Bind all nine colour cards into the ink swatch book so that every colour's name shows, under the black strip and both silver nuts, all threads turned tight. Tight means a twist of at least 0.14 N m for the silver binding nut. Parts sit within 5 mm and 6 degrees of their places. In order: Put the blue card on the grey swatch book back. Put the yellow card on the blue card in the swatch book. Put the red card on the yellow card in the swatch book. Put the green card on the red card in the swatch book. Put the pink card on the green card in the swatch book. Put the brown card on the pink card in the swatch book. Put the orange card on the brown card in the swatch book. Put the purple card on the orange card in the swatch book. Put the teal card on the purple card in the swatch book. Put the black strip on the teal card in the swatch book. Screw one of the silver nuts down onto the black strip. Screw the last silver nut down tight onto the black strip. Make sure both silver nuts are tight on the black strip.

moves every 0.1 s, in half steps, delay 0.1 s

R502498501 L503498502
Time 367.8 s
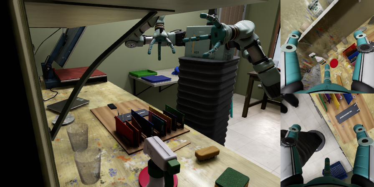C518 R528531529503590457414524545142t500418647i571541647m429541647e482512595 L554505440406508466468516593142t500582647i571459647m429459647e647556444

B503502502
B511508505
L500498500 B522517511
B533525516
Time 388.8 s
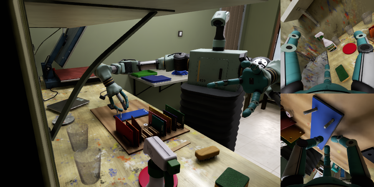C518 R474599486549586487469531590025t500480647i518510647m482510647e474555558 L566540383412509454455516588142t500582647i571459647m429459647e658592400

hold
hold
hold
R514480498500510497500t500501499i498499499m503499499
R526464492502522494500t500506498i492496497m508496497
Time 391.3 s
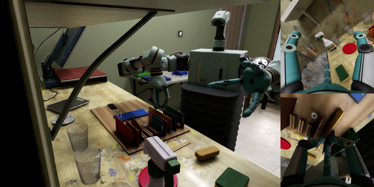C518 R520584455509598485585500553016t500484647i514508647m486508647e477550518 L567540383412508454455516588142t500582647i571459647m429459647e658591400

hold
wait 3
R498498506
hold
hold
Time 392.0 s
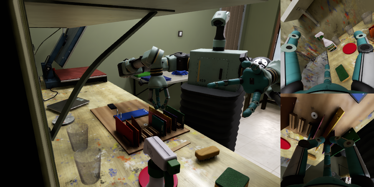C518 R520584455509598485585500553016t500484647i514508647m486508647e477551518 L567540383412509454455516588142t500582647i571459647m429459647e658591400

hold
hold
R500512503
R500526503502502501500
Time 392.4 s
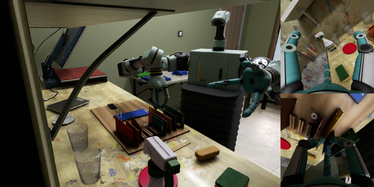C518 R519584456509598485585500553016t500484647i514508647m486508647e477551518 L567540383412508454455516588142t500582647i571459647m429459647e658591400

R499538504
R500540503
R500528503
R500516503
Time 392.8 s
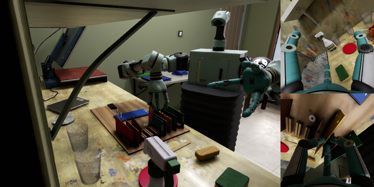C518 R519590456509599486585500552016t500484647i514508647m486508647e477554519 L567540383412509454455516588142t500582647i571459647m429459647e658591400

hold
hold
hold
R502500501t500504500i496498500m504498500
Rt500505500i495497500m505497500
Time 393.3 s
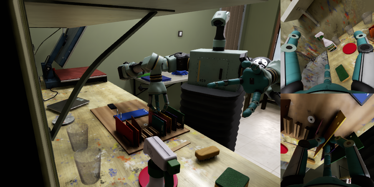C518 R519592456509599486585500552016t500484647i514508647m486508647e477555519 L567540383412508454455516588142t500582647i571459647m429459647e658591400

Rt500505500
Rt500505500i495497500m505497500
Rt500500499i495497500m505497500
Rt500499500i495497500m505497500
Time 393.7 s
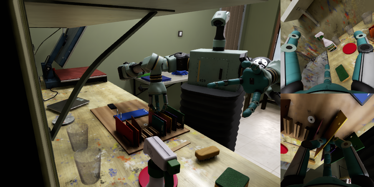C518 R519592456509599486585500552005t500489647i509505647m491505647e477555519 L567540383412509454455516588142t500582647i571459647m429459647e658591400

Rt500504498i496497497m504497497
Rt500510496i491494493m509494493
Rt500515493i485492489m515492489
R500498503t500514493i484491489m516491489
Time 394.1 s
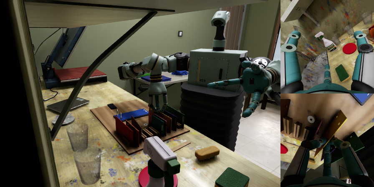C518 R519592456509599486585500552001t500489647i506504646m494504646e477555519 L567540383412508454455516588142t500582647i571459647m429459647e658591400

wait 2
R502482504t500513493
R500464503499498502500
R497434508497494500500e498466496
R488412516496486502500
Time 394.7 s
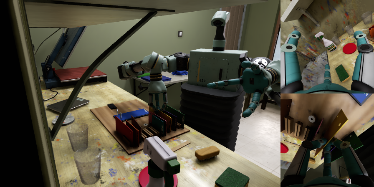C518 R519589456509599486585500553000t500490646i506504646m494504646e477554519 L567540383412509454455516588142t500582647i571459647m429459647e658591400

R463408540489462502500
R437414565480438503500
R416434584470420500500
R406456595461414496500
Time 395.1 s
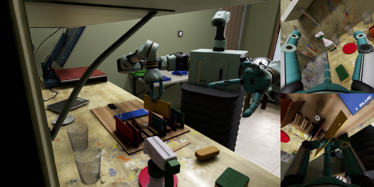C518 R513576461511598481572505569000t500490646i506504646m494504646e474546526 L567540383412508454455516588142t500582647i571459647m429459647e658591400

R404476593453414490500
R406490587446418485500
R412500576441426482500
R416508567437434478500
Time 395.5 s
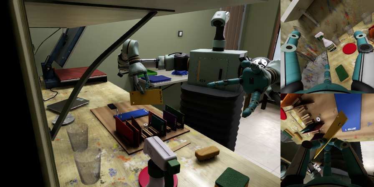C518 R498572475529590466535523591000t500490646i506504646m494504646e473548555 L566540384412508454455516588142t500582647i571459647m429459647e658592400

R423516558431444476500
R427524548426452476500
R436530540421462476500
R443536530415472477500
